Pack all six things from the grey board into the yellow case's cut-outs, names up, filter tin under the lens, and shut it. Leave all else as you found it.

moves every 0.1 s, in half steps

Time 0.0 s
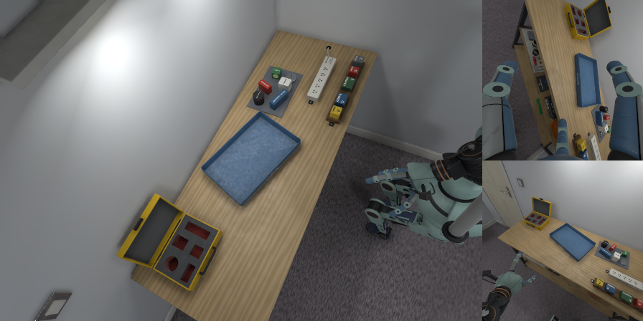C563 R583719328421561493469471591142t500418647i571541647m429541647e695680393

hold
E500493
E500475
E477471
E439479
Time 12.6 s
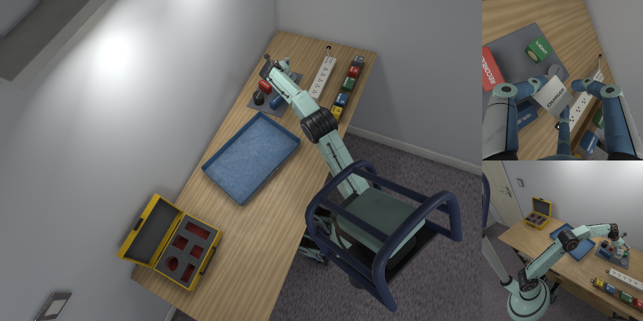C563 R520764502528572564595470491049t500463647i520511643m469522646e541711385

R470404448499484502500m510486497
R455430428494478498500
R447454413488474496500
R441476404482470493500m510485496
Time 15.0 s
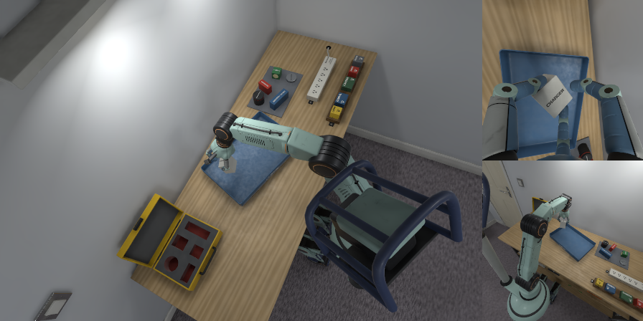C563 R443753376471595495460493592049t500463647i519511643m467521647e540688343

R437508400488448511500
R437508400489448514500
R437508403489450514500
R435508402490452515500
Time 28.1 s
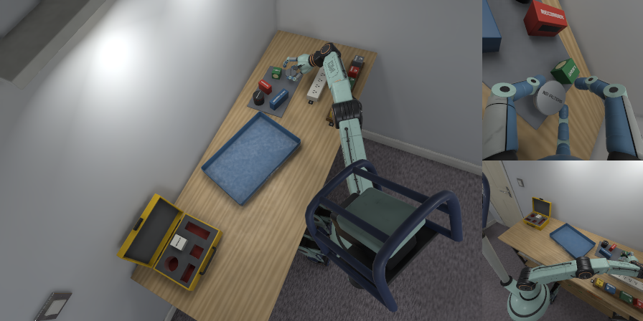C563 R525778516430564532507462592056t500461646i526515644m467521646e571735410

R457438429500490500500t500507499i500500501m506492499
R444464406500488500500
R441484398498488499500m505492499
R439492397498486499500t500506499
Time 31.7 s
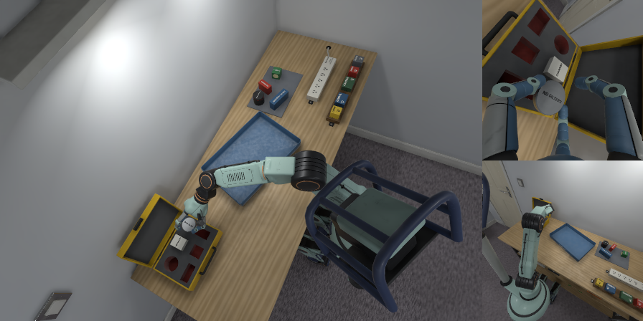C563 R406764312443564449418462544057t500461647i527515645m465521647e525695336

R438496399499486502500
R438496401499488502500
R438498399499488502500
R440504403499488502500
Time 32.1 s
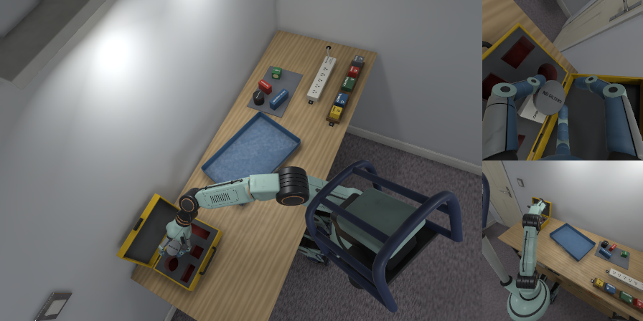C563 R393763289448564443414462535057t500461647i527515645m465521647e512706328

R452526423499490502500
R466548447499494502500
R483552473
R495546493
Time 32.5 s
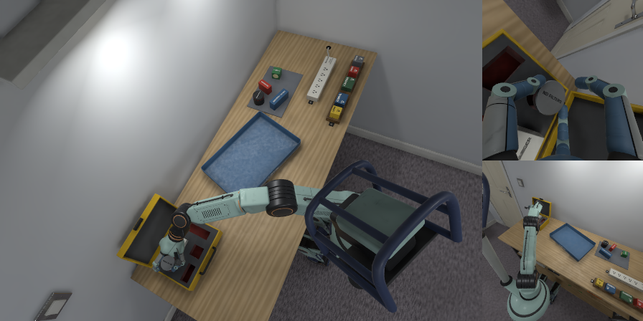C563 R387773279450564441413462532057t500461647i527515645m465521647e503717323

R500526500
R502510501
hold
hold
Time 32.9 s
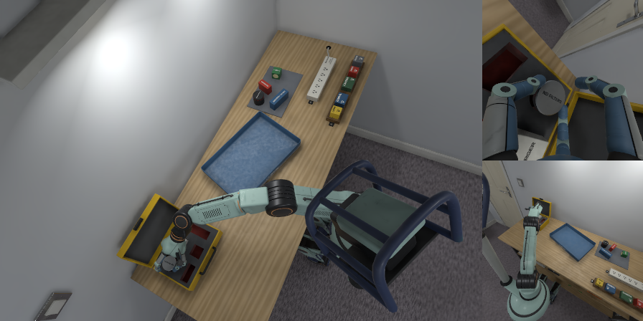C563 R387775279450564441413462532057t500461647i527515645m465521647e503718323

R499498502500498500500
hold
R497500500
hold
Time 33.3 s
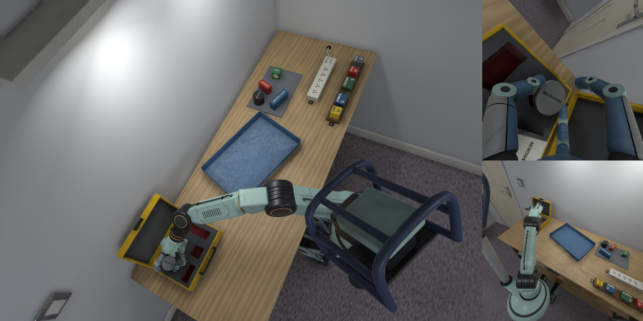C563 R386775279451564441413462532057t500461647i527515645m465521647e502719323

R500500500
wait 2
R500502500502500501500
R501506498504500501500
R501510498506500499500
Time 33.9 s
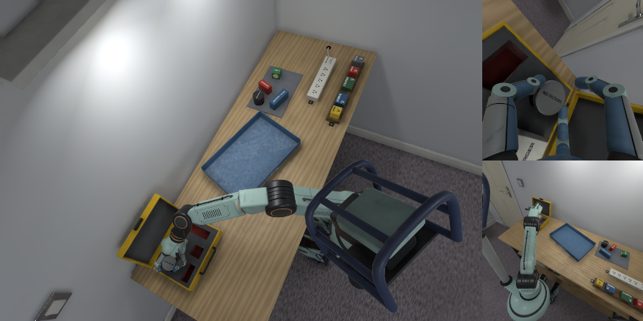C563 R387776279450565442413461531057t500461647i527515645m465521647e502719323

R500510497506500499500
R498510499
R500510500
R500510500
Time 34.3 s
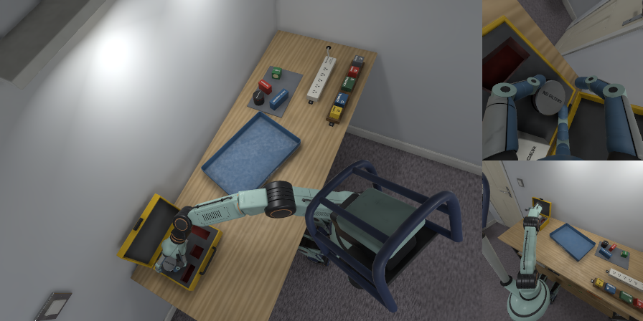C563 R386778279451566443413461530057t500461647i527515645m465521647e502719322

R500508500
hold
hold
Rt500503499m503495499
R498502499t500501500m501499500
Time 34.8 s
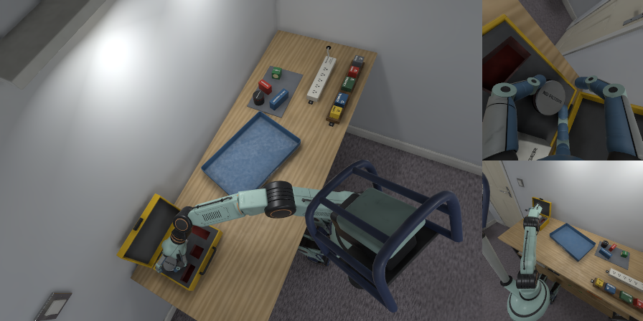C563 R386779279451566443413461530058t500462647i527515645m465521647e502720322

R498500499t500498500i502501500m499501500
R498494499t500496500i504502500m497502500
R500484500t500491500i511506501m494503500
R502472501t500490500i512507501m493503500
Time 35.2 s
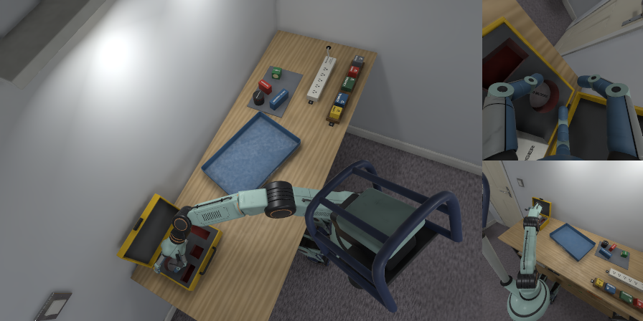C563 R386777279451566443413461530069t500455647i533518646m461524647e502719322

R503462503t500494500i510506501m496501500
R505460504t500498500i506504500
R503476503t500501500
hold
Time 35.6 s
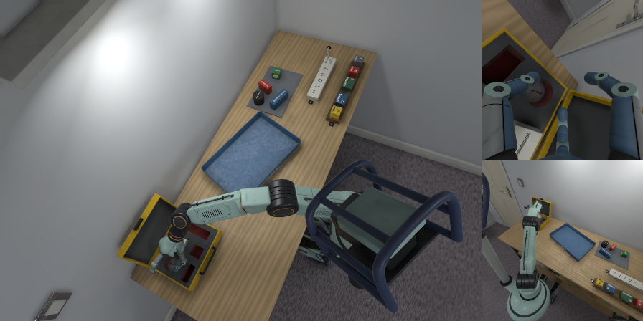C563 R387770279451566443413461530080t500452647i541523646m458524647e504717322

hold
R500500500
R503498505
R513492528498506499500t500504500i495497500m505497500
R526488554494514498500t500503500i498499500m503498500
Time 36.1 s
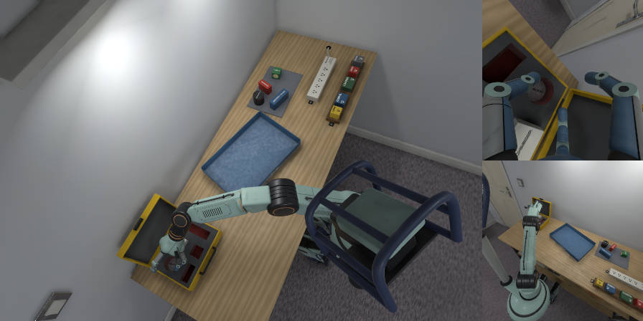C563 R388770282450566444414461532079t500453647i541523646m459524647e505715324

R539484583490522500500t500504500i495497500m505497500
R545484600490528500500t500501500i500501500m501500500
R547486610490534500500
R546490612492536501500i501501500
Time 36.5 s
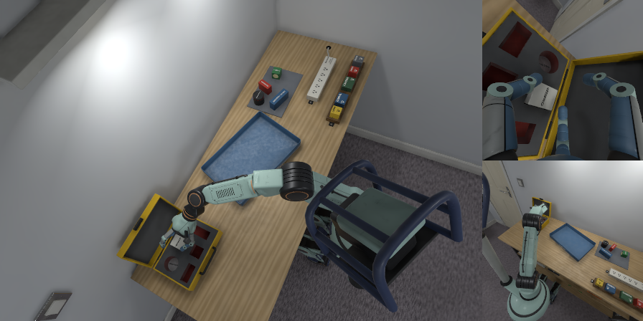C563 R397766303439561450422464552072t500456647i538522646m462522647e518701332

R544494615494538501500m499500500
R541496615494540501500
R540498617494542501500
R538502615496542499500
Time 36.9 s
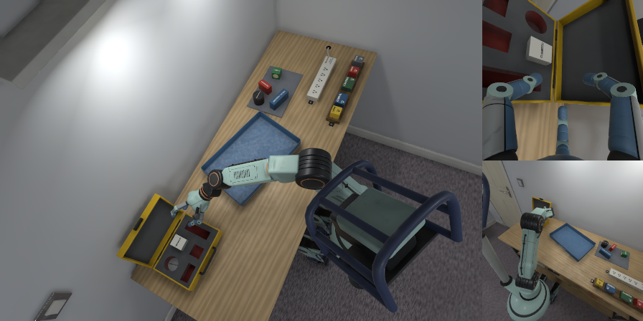C563 R406765329425558468442467575073t500456647i538522646m462522647e530692337

R538504615498542499500
R538504615501542498500
R538504613503540497500
R538506613504540498500
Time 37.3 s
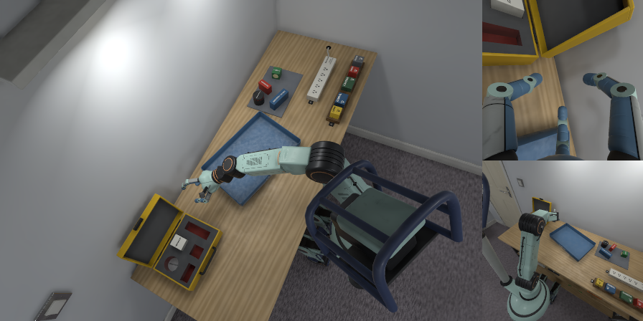C563 R414766355419559492467468589073t500456647i538522646m461522647e538688339

R538506613507538498500
R538506613508538496500
R538506613508538496500
R537506614510536498500
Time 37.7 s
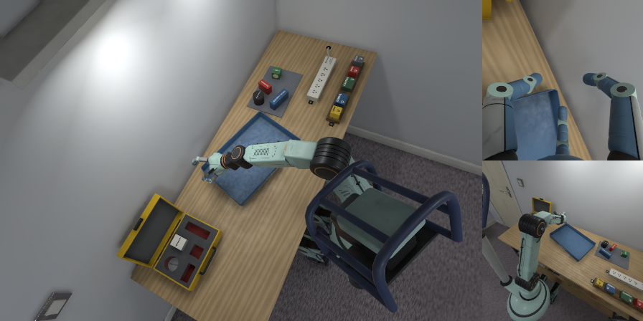C563 R423767381422560517493464593073t500456647i538522646m461522647e541686341

R538504613510534498500
R539504614510536498500
R541504612510536498500
R539504611510534498500
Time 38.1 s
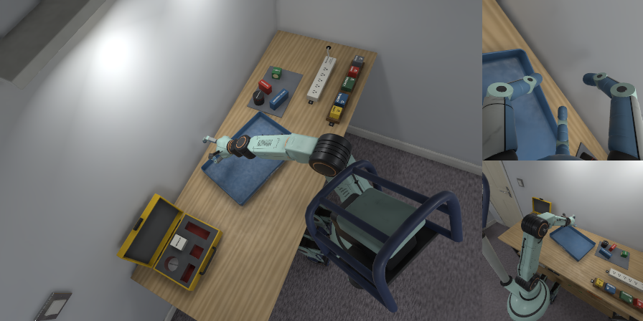C563 R432768407430559540517458589073t500456647i538522646m461522647e541687345

R540504609510534498500
R542504608510536498500
R543502606511536499500
R546500609511536499500
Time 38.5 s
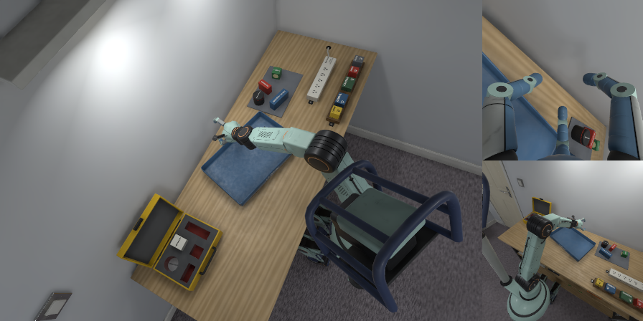C563 R442769431445557561538452579073t500456647i538522646m461522647e538690350

R547498607510536500500
R551500605510536500500
R552500604507536501500
R554500605507538501500
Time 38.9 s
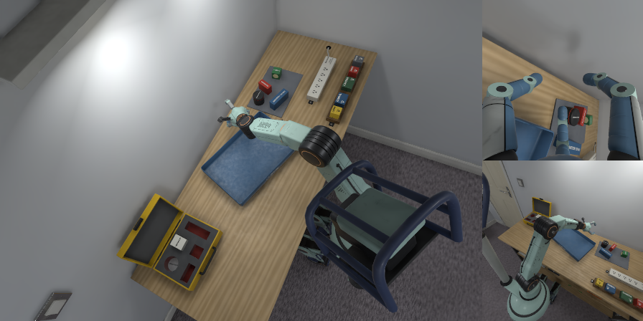C563 R455769455463553576558449563073t500456647i538522646m461522647e535695357

R557500602506538502500
R559500602507538503500
R562500601505540504500
R562502599503540505500
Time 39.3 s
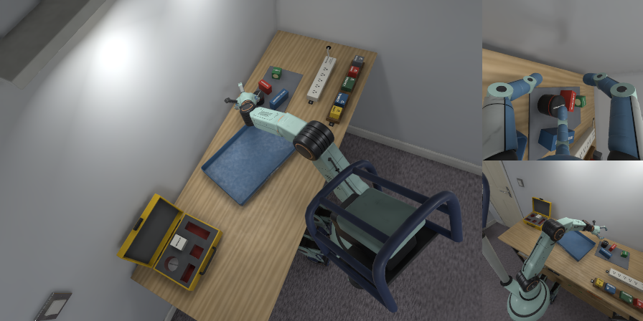C563 R469769478486550585574448542073t500456647i538522646m461522647e532702366

R565504598502538504500
R568506598502538504500
R570510595502536504500
R573512595500534503500
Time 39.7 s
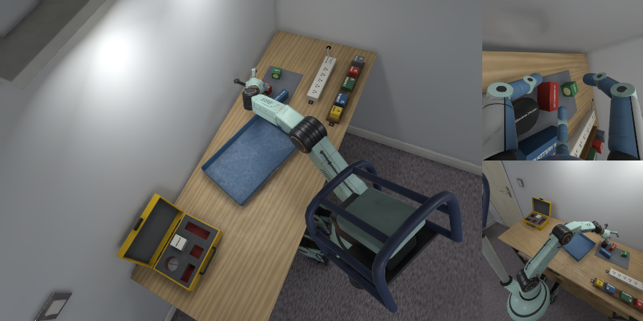C563 R485771499509550586585451519073t500456647i538522646m461522647e530714379

R574512593500532503500
R574516590502528504500
R567518580502524504500
R563518569501520506500
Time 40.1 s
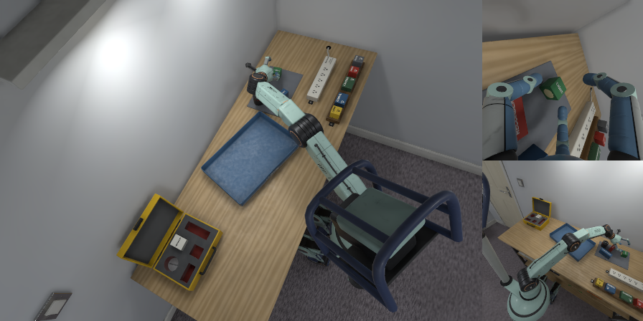C563 R502774518526552582589454501073t500456647i538522646m461522647e531732393

R550516553502514507500
R536512539503510505500
R518506519
hold
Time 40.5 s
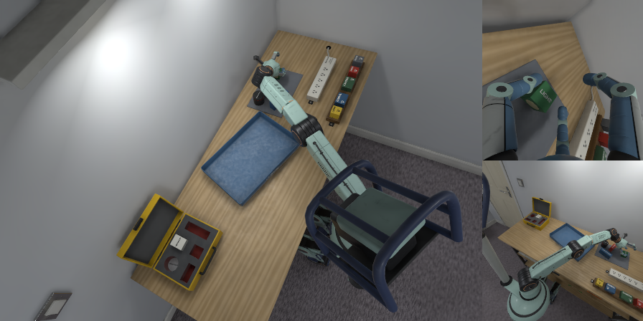C563 R510777526531552579590457493073t500456647i538522646m461522647e534746401

hold
hold
hold
R501518498
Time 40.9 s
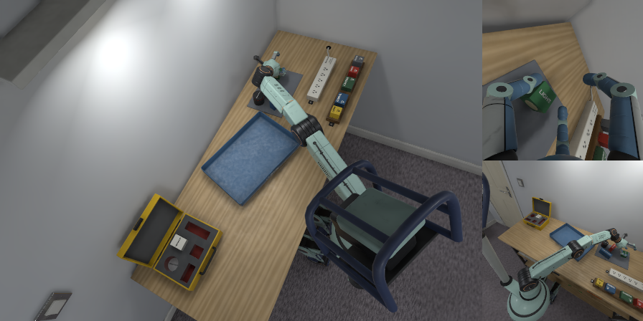C563 R510777526531552580590457493073t500456647i538522646m461522647e534745401

R503536497503502500500
R501538498
R500530500
R500516500
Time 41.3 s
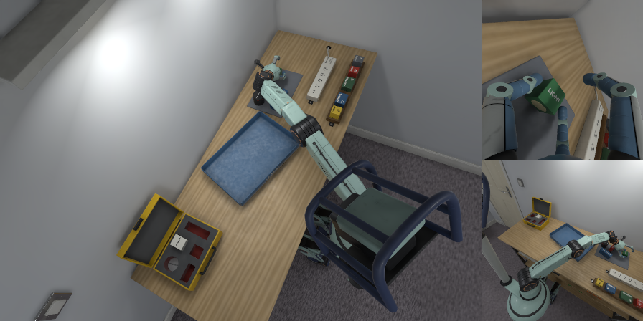C563 R511784526532551580590457492073t500456647i538522646m461522647e533745400

hold
hold
R500498500t500506500i495497500m505497500
Rt500512500i490494500m511494500
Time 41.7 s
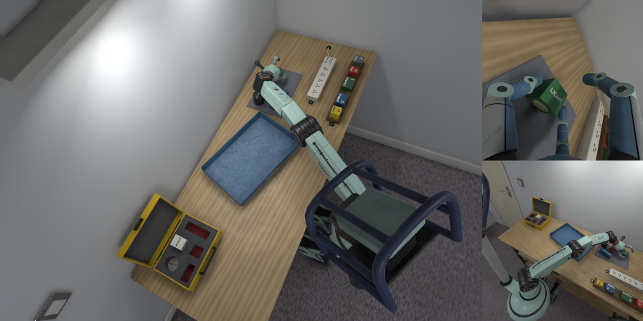C563 R510784526531551580590457492068t500458647i536521646m463521647e533745400

Rt500512500i490494500
Rt500513500i490494500m511494500
Rt500513500i490494500m511493500
Rt500500499i490494500m501499499
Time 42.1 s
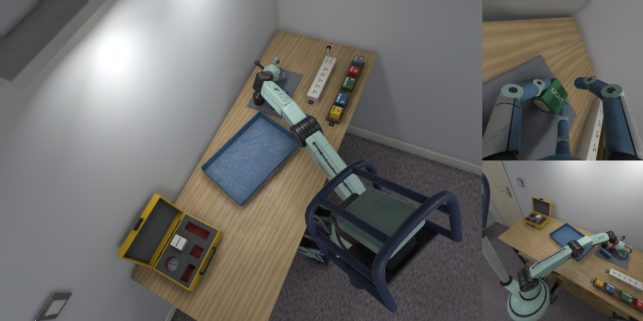C563 R510785526532551580590457492045t500470648i524514647m472518649e533745400

R500494500t500503498i498499499m506495497
R500472500t500507496i496498497m511491494
R498446496t500512496i494496496m514490494
R489424476500496500500t500512496
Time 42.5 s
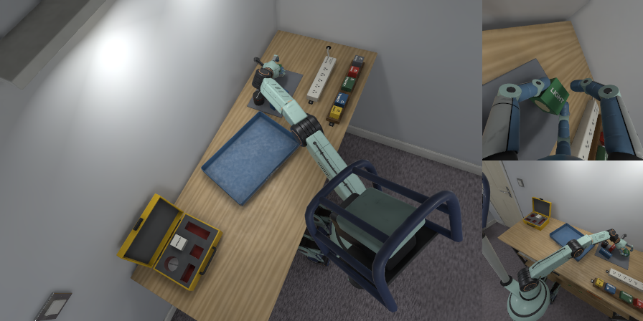C563 R510777525531551580590457492039t500470646i518510644m475518646e533744400

R480416451500492500500t500512497m511488496
R470438422500488500500
R461470402497486500500m509486496
R456488392497486500500
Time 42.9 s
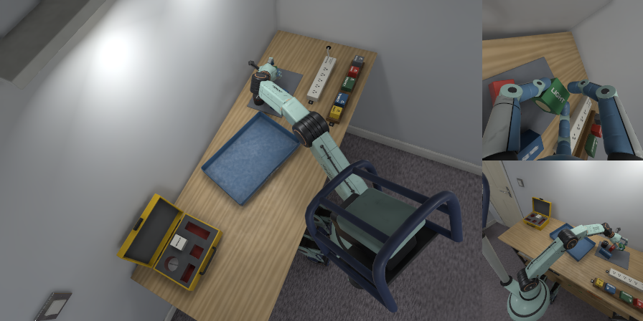C563 R503765507523551583590457501036t500470647i515509643m475519647e534718386

R455496390500486500500
R455500387500484500500
R455500390497482500500t500511496m510485495
R456500392497482500500
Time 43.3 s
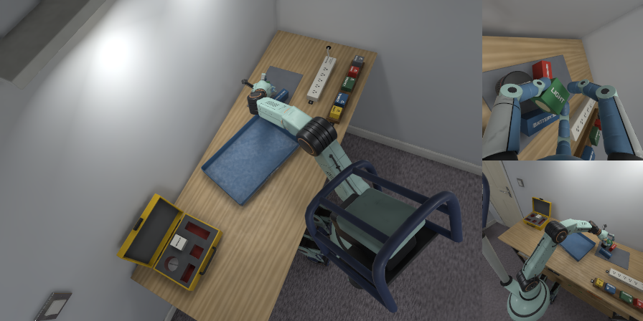C563 R493765483512550586589457513036t500470647i515509643m475518647e535702369

R455500390498482499500
R454498388498480499500
R454498391498480499500m509485495
R454500391498480499500
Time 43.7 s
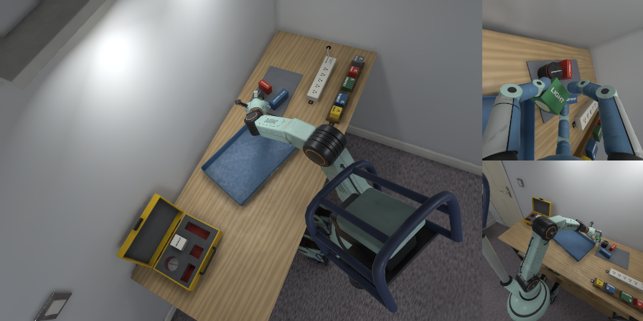C563 R483765458499550586586456526036t500470647i515509643m474518647e539692355

R454500391499478502500
R454500391499478502500
R454498391498478499500
R453498393498476499500
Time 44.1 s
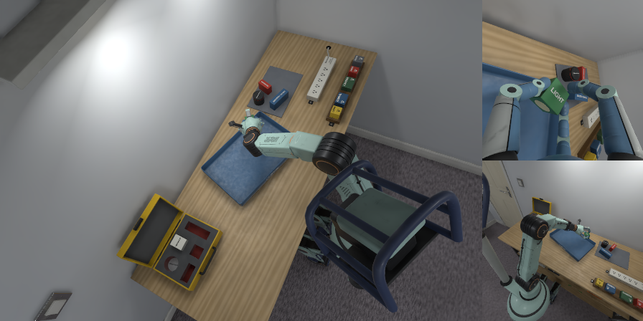C563 R473764434484550585580456541037t500470647i515509643m474518647e544686345

R453500393500476500500
R453500393500476500500
R453498390498476499500
R453498390498476499500m509485495
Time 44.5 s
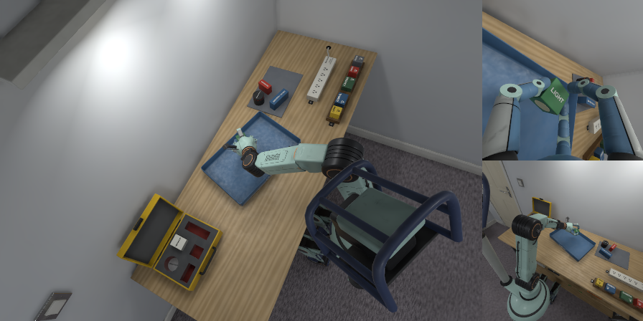C563 R462764410469550581571456555037t500470647i515508643m474518647e548683338

R453500393500476500500
R453500396500476500500
R453498393500476500500
R451498391500478500500
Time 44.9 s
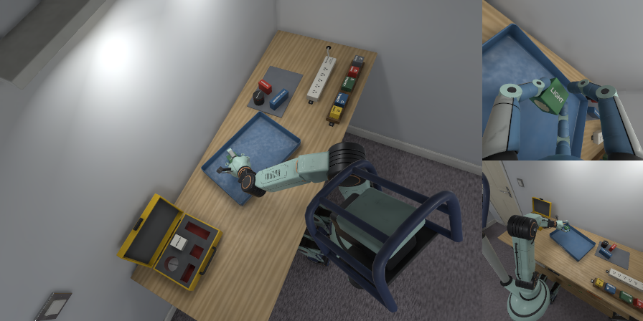C563 R453764386456550574560455566037t500470647i515508643m474517647e550681334

R451498391498478499500
R453498393498476499500
R451498391499476502500
R451500391499478502500
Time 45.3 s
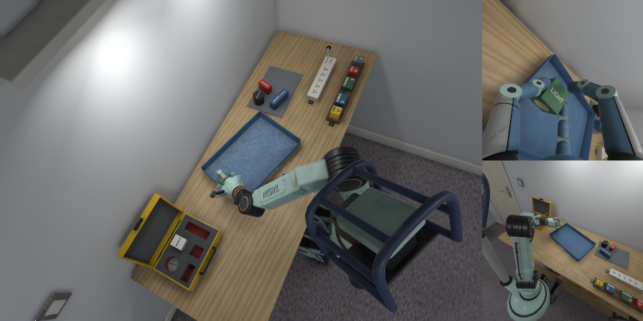C563 R442764361444550566548456575037t500470647i515508643m473517647e548682330

R450500390500478500500
R451498391500478500500
R451500391500478500500
R453498390500478500500
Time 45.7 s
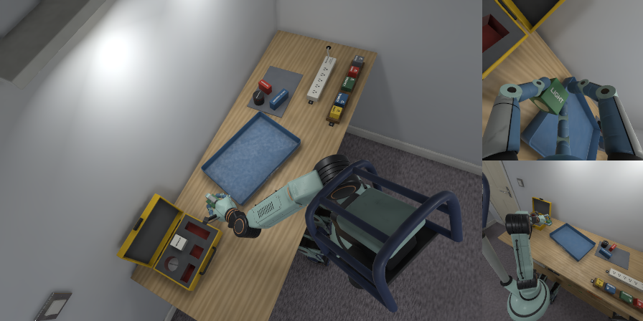C563 R432764337434550556536455582037t500470647i515508643m473517647e542684326

R453500393500480500500
R453500393500482500500
R454500391500482500500
R453498393500482500500
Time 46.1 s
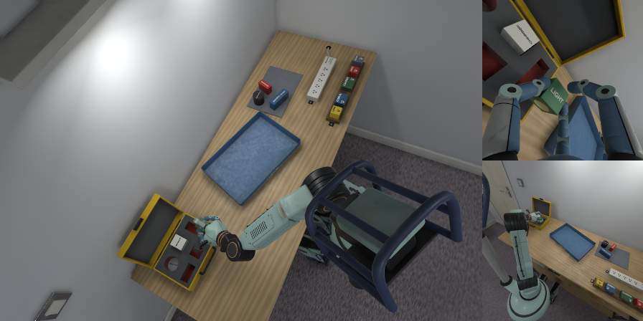C563 R422764313428551547524455586037t500470647i515508643m473517647e535688318

R454498394499484502500
R460504406499486502500
R467512422500488500500
R479526452
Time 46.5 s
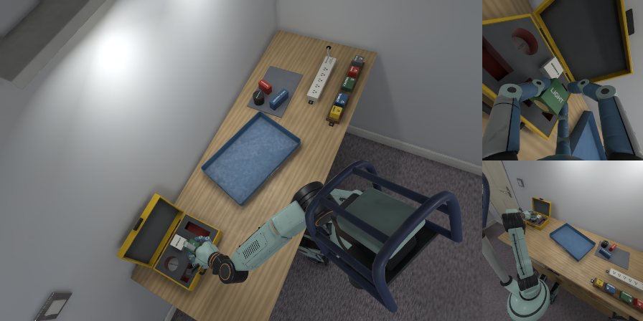C563 R414765293424551540516455588037t500470647i515508643m473517647e528694310

R491534480499496502500
R498524496
hold
hold
